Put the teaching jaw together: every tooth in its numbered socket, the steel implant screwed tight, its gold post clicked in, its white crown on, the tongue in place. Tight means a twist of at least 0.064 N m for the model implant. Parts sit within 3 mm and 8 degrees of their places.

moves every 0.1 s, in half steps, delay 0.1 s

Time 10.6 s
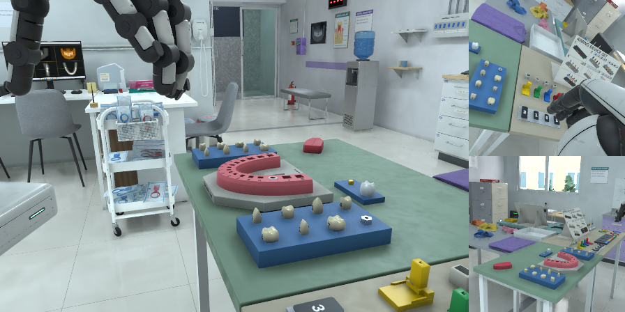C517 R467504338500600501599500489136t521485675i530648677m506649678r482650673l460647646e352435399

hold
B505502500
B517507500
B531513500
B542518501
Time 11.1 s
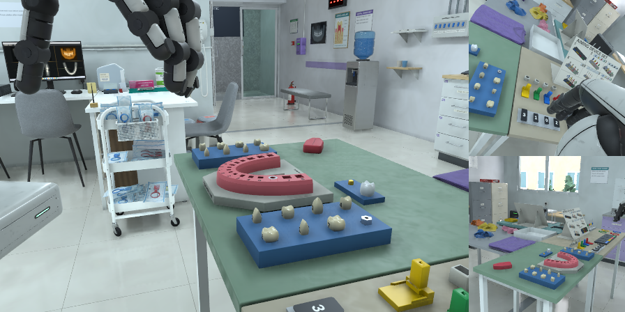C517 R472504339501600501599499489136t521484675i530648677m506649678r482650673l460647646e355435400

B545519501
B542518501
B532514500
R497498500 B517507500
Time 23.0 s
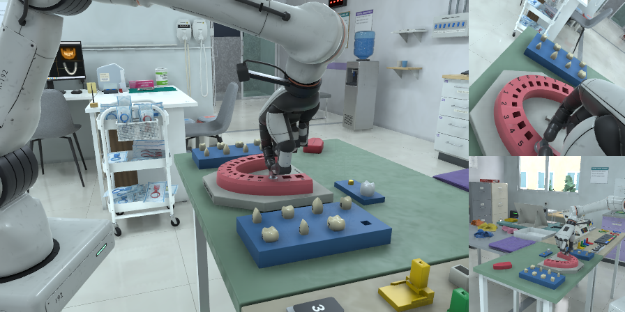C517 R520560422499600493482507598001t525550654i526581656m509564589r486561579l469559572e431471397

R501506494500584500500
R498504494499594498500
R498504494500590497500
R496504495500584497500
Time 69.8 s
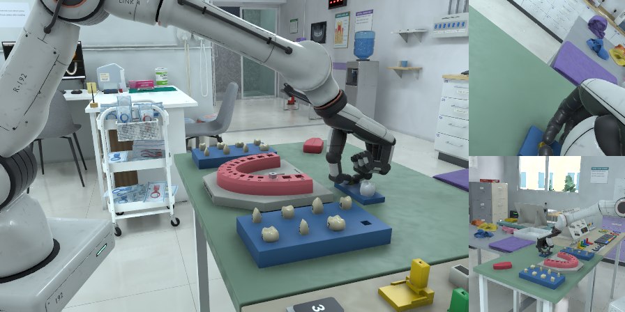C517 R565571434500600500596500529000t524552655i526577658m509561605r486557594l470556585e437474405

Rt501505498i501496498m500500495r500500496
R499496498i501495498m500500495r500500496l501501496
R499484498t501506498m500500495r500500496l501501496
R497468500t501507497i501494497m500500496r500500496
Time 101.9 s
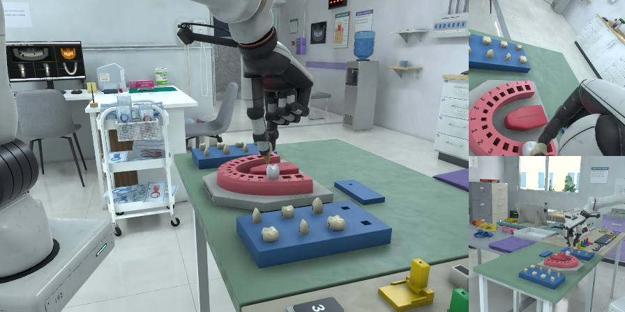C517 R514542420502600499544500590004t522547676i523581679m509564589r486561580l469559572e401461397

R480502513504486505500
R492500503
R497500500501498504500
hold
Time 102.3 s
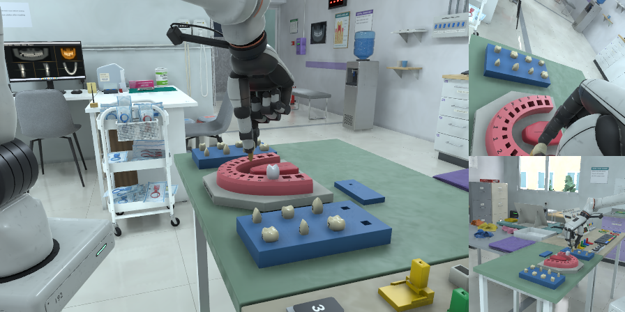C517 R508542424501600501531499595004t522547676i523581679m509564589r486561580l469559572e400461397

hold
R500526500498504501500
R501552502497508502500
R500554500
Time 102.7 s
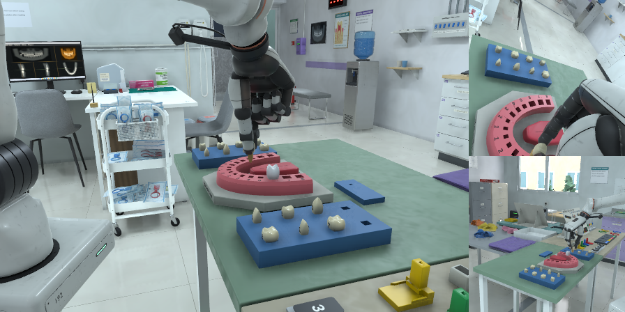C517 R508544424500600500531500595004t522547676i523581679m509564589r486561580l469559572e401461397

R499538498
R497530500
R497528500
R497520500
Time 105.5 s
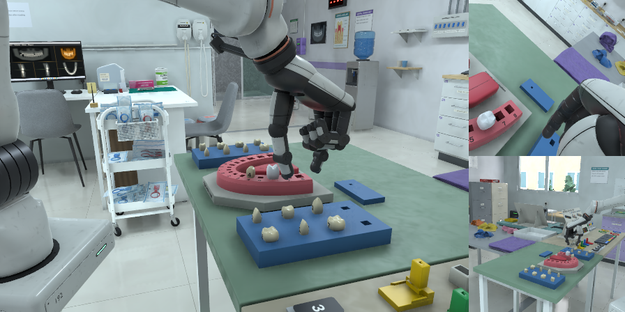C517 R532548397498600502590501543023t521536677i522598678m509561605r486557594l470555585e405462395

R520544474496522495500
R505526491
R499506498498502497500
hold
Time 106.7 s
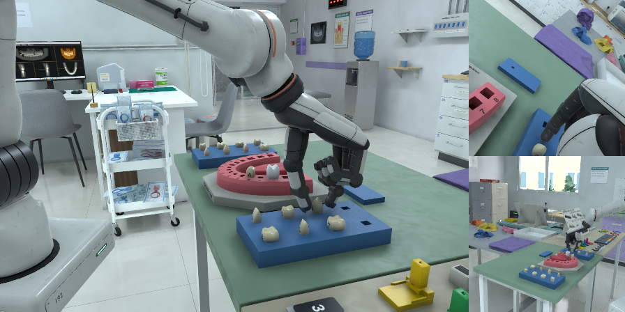C517 R536561391500600500596500529010t522544677i522589678m509562605r486557594l470555585e410463394

Rt500504500i501494500
Rt500504500i501494500
Rt500505500i501494500
Rt500503499i500495498
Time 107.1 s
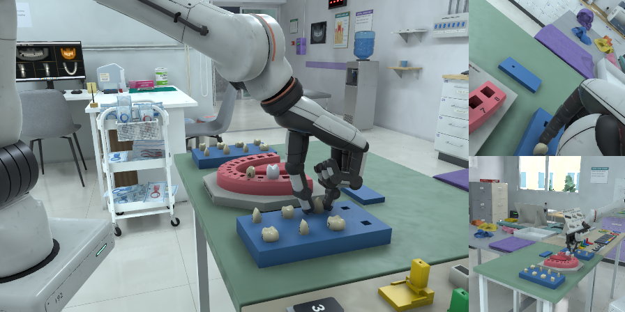C517 R536562392501600500596499529004t522548677i523584679m509562605r486557594l470555585e410463394

Rt500509497i501489496m500500497r500500497l500501497
Rt501516495i502484494m500499495r500500496l501500496
R499500498t502518494i503484494m500500495r500500496l501501496
Rt502518494i503483494m500500495r500500496l501501496
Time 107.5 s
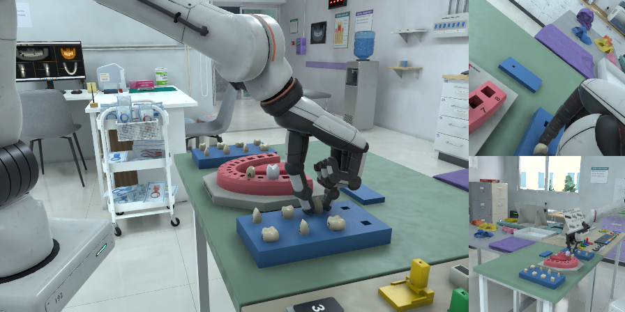C517 R536562392500600500596499529002t521548677i523582678m509561602r486557591l470556581e410463394

R499498498m500500495r500500496
R497486500m500500496r500500496l500501497
R497466500m500500496r500501496l500501497
R497434500m500500496r500501496l500501497
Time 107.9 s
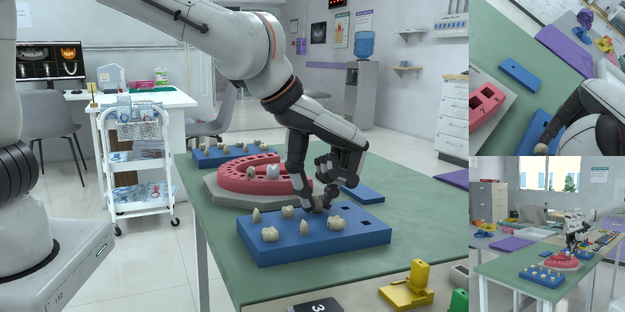C517 R536560392500600501596500529002t521549676i523582678m509562596r486557586l470557577e410463394

R494414505500496500500m500500496r499501496l500501497
R469416532500478500500m500500496r499501497l500501497
R440438562501460502500
R418466584501446502500m500501497r500502498
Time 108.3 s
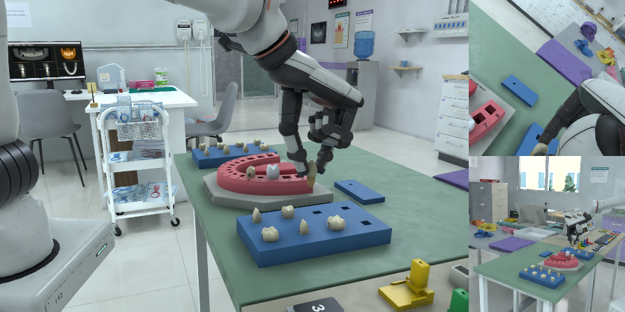C517 R532544396501600500592499539002t521549676i523582678m509562591r486558581l469559573e404461396

R408492597500438503500
R405504599500436503500
R410504593502440503500m500501500r499502499
R431502571504452505500
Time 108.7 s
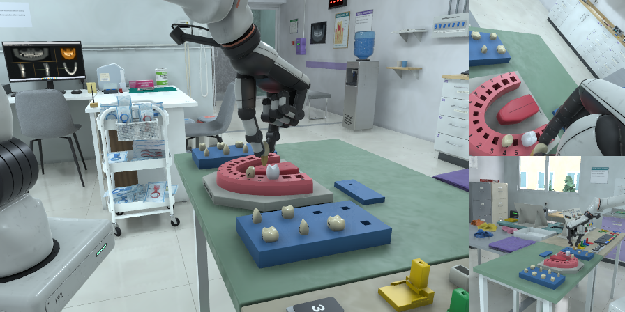C517 R512542416502600499566500575002t521549676i523582678m509563589r486560580l469559573e393460398

R456502547504468505500
R476502524504484505500
R491500507502494503500
hold
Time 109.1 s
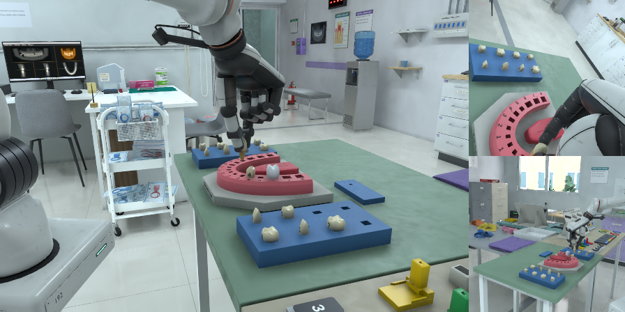C517 R504542425501600500549500587002t521549676i523582678m509564589r485561580l469559572e389460398

hold
hold
hold
R500528500498500504500
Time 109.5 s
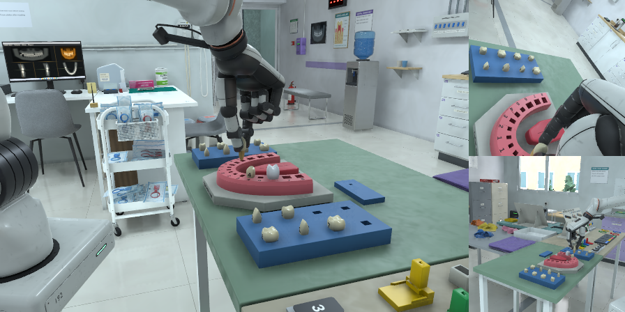C517 R503542425500600500549500587002t521549676i523582678m509564589r485561580l469559572e390460398

R503552500496500508500
R503552500
R500538500
R497530500
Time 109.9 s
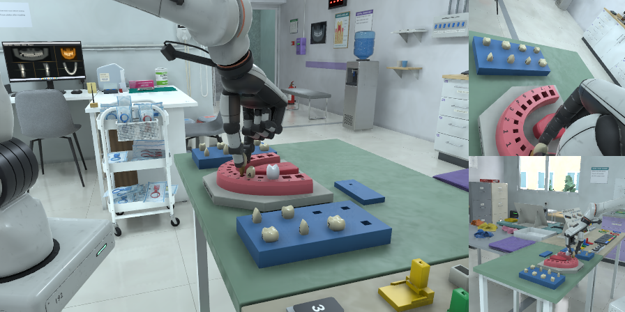C517 R504551426496600498549503587002t521549676i523582678m509564589r485561580l469559572e395460398

R497530500
R499518498
hold
hold
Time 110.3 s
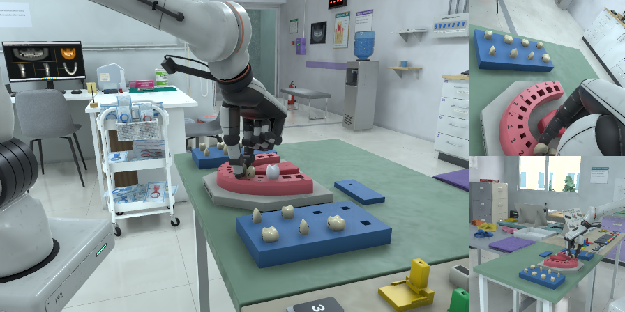C517 R504556426496600499549503587003t521549676i523582678m509564589r485561580l469559572e396460398

Rt502513496i502487496
Rt501504499i501496499
Rt500499500i500501500l500500501
Rt500499500i500501500l500500501
Rt500499500i500502500l501500500
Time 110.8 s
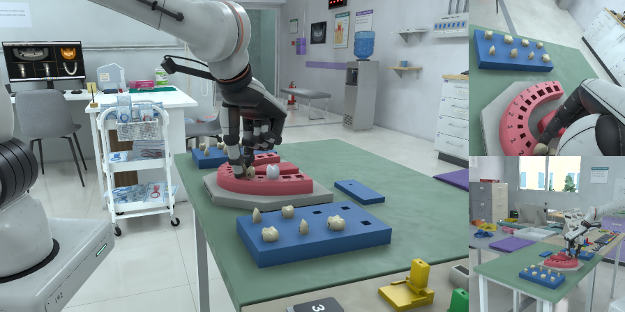C517 R504556426496600499549503587005t522547676i523582678m509564589r485561580l469559573e396461398

Rt500498500i499502500l501500500
Rt500495500i499507500m500499502r500499502l501499501
Rt500488500i499512500m500501505r500500505l501497504
Rt500487500i499514500m500500507r500499506l501496505
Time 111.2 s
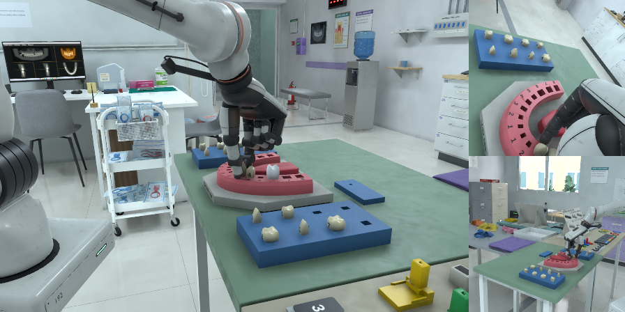C517 R504556426496600499549503587009t521544676i522586678m509564590r485561580l469559573e396461398

Rt500492500m500499505r500499504l501498507
Rm499498509r501496506
Rr500497505l500501504
R499494498m500498505r500498505l501500503
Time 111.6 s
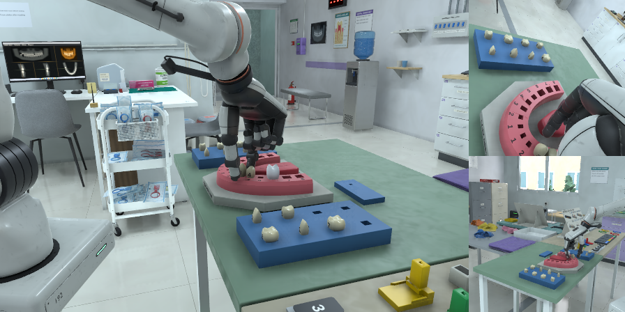C517 R504556426496600499549503587027t521533676i521600678m509562598r486559588l469555581e396461398

R499468498m500500503r500500503
R504442492500504500500r500500503l501500502
R529446459499518498500m500501502
R555466424500534497500
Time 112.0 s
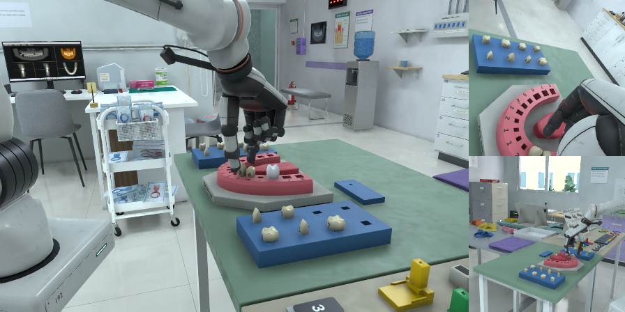C517 R504550425497600499550503587027t521532677i522600678m509561604r486557593l470555584e394460398

R571488402502544499500
R578500391500548497500
R579504390499548496500
R581504389498550494500
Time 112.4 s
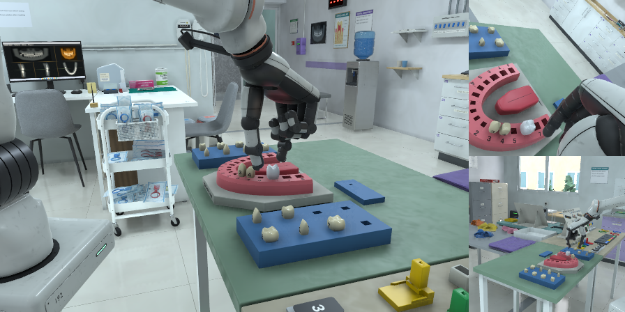C517 R519546406497600501573502568027t521532677i522600678m509562605r486557594l470555585e400461396

R579506390496550495500
R576512395496546495500
R555532424498534494500
R529548459499520496500
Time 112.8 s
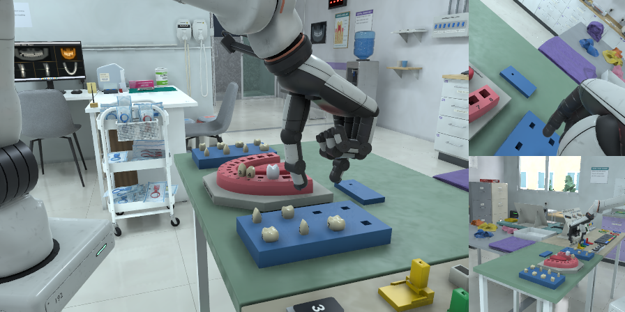C517 R536548383498600502593501537027t521532677i522600678m509562605r486557594l470555585e411463392

R511536484
hold
hold
R497498500
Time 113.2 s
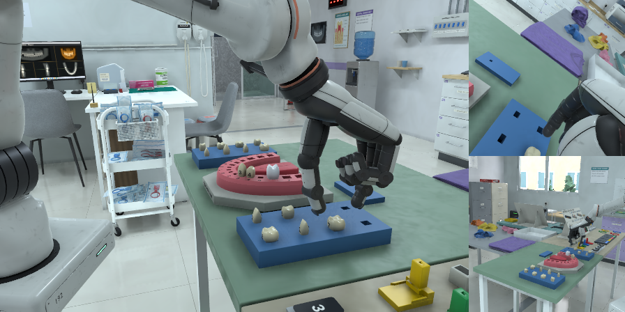C517 R541555377499600502596500529027t521532677i522600678m509562605r486557594l470555585e415464390

R499500498t500503500i500496500
R497508500t500505500i500494500
R498518501i500494500
R498522501499500498500t500504500i500494500
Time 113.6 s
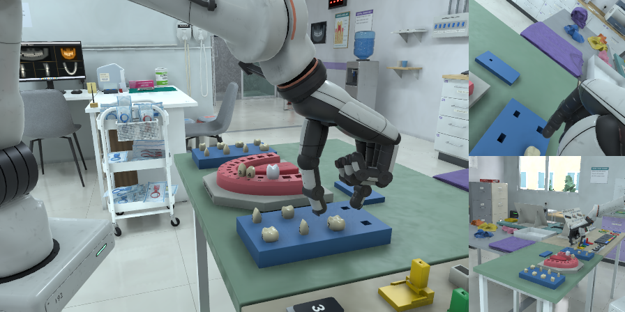C517 R541555377500600501596500529023t521535676i522597678m509562605r486557594l470555585e415464391

R499520498t500504500i500494500
R497520500t500504500i500494500
R497520500t500504500i500493500
R497512500t500504500i501493500
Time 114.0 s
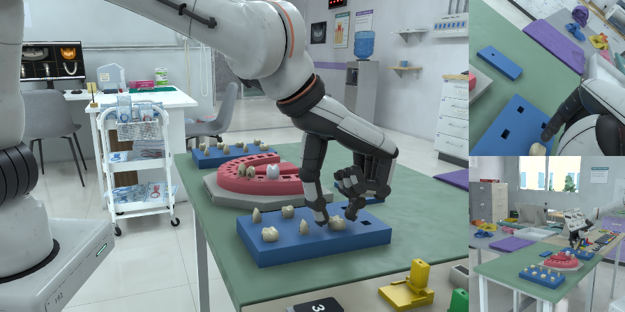C517 R541560377501600501596499529014t522540677i522590679m509562605r486557594l470555585e416465390

Rt500504500i501493500
Rt499500500i500497499
Rt500506498i501491497m500500499r500500499l500500499
R497502500t501513496i502486495m500499495r500500496l501500496
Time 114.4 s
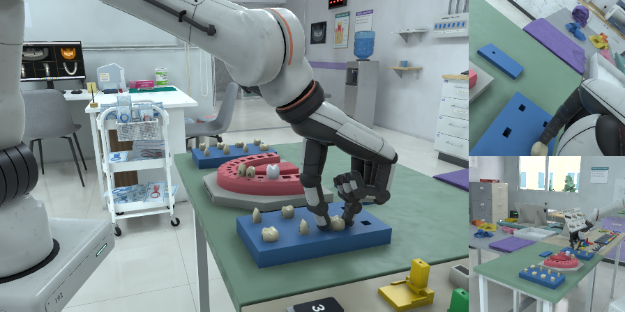C517 R541562377501600501596499529010t522543677i522585679m509562605r486557594l470555585e416465390

Rt501518495i503482494
Ri503482494m500500495r500500496l501501496
Ri503481494m500500495r500500496l501501496
Rr500500496
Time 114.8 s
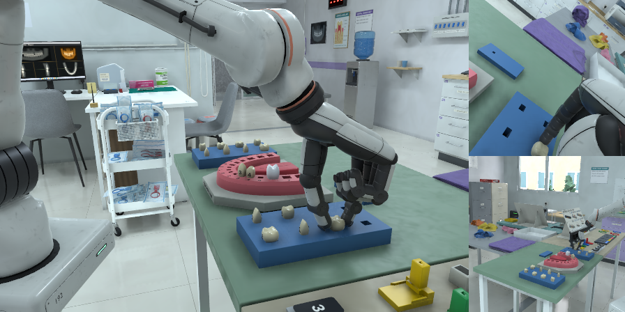C517 R541562377501600501596499529007t522544676i522584678m509561600r486557590l470556581e416465390

R497498500m500500496r500501496l500501497
R497488500t502517495m500500496r500501496l500501497
R497470500
R497440500m500500496r499501497l500501497
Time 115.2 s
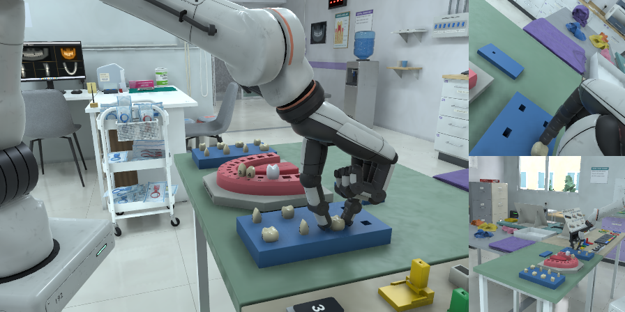C517 R541561377501600501596499529007t522544676i522583679m509562595r486557584l470557576e416465390

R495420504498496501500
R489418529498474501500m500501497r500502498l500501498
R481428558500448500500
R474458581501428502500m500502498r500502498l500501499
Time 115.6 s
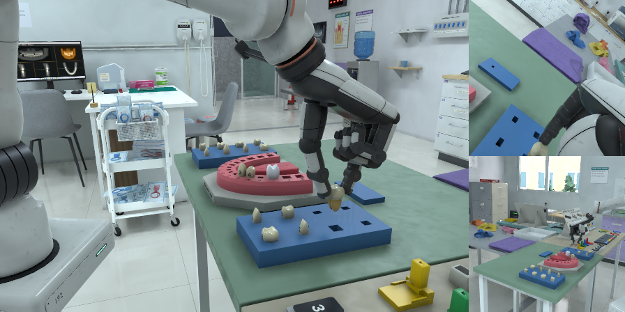C517 R540547380501600500593499537007t522544676i522583679m510562591r486558581l469559573e413464391

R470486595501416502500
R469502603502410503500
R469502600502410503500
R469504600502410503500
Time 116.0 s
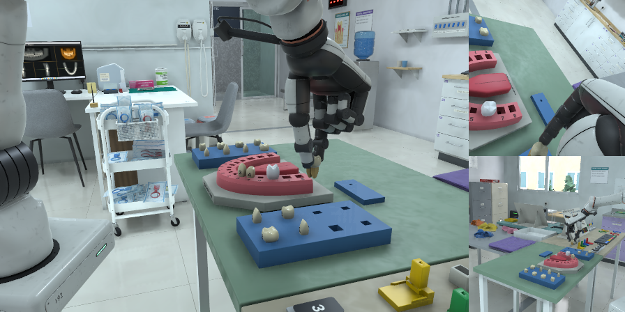C517 R533541399502600499556500583008t522544676i522583679m510564589r486560580l469560572e418465392

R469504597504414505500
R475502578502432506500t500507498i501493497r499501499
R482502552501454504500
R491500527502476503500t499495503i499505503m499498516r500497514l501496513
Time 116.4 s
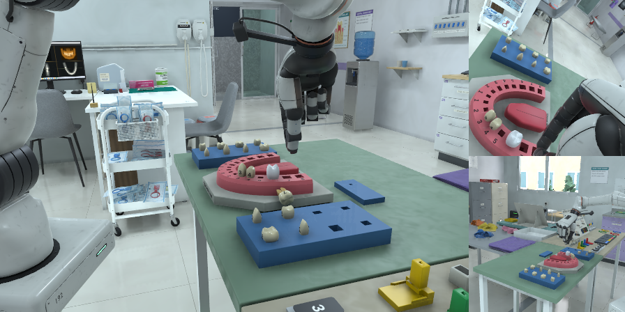C517 R527542419502600499499501600000t523554674i524571675m510564589r486560579l469560572e429470395

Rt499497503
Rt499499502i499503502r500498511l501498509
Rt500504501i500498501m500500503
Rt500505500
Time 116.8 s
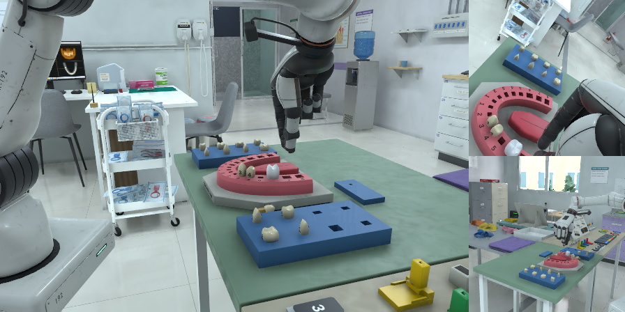C517 R526542423500600500488500599000t521551676i523576678m509562604r486557593l469555584e432471396

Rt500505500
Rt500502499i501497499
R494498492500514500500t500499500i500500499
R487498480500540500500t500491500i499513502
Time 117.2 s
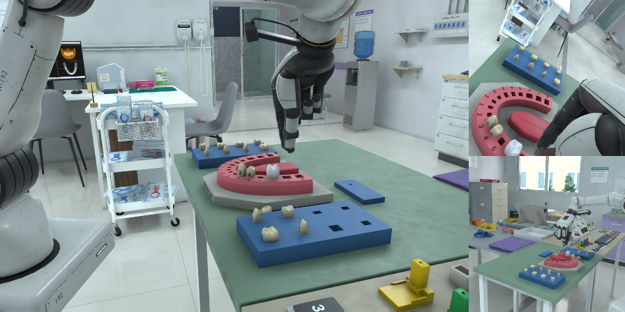C517 R526542423500600500488500599000t522556677i523574679m509562605r486557594l470556584e432471396

R479498470502560499500t500483501i498521501
R477498467500564497500t500481500i498521500
R479500466500566497500i499513499
R480498468500566497500i499506499
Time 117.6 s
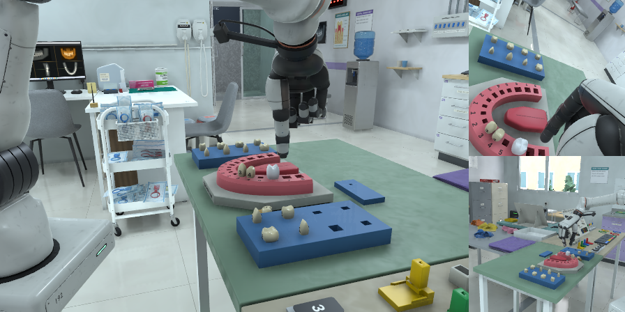C517 R523543417499600500526500597016t521540677i522593679m509562605r486557594l470556584e418465395

R479498466500566497500
R478498469499566498500
R478500469499566498500
R478498469498566497500
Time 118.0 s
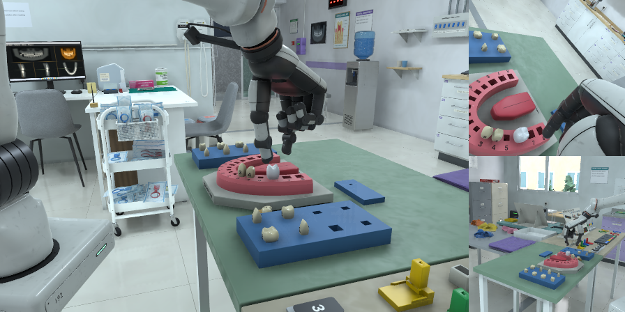C517 R519543410499600501569500572025t521534677i521598678m509562605r486557594l470556584e400461397

R478498469498564497500
R481500472499560498500
R483504475499556498500
R484514477496552498500
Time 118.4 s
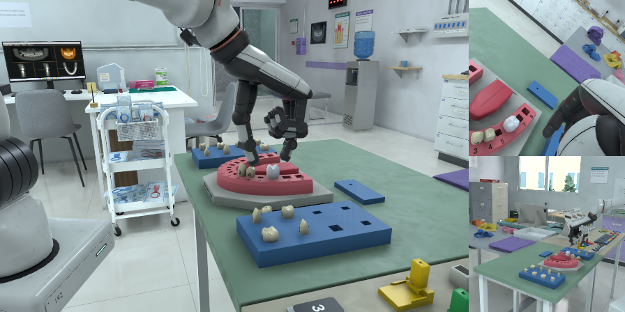C517 R515543404499600502595500532025t521534677i521598678m509562605r486557594l470556584e385460399

R484522477497548500500
R489532483497536500500
R494542489497522500500
R496538495
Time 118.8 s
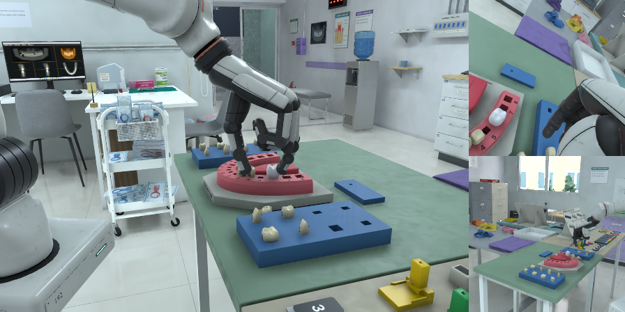C517 R513548399500600502600500498025t521534677i521598678m509562605r486557594l470556584e379461399

hold
hold
R500502500499500498500t500501500i500499500
R497522500499500493500t500498500i500502500
